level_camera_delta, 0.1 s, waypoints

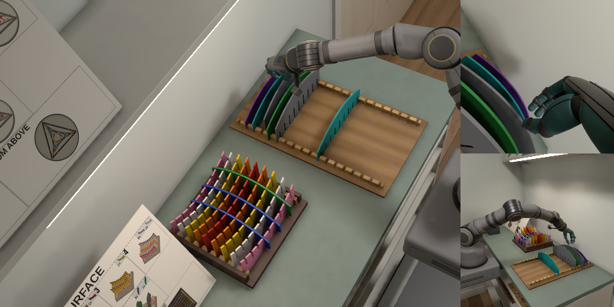R -41 1313 1113, 11 96 28, -86 -5 51, 13, tips 13 27 105, 18 52 106, 3 52 106. Base. Camera 1453, -11 83 55, 99 14 0

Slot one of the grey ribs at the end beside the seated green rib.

R500518498500500500501t500500500i500501500m500500500 B500500500
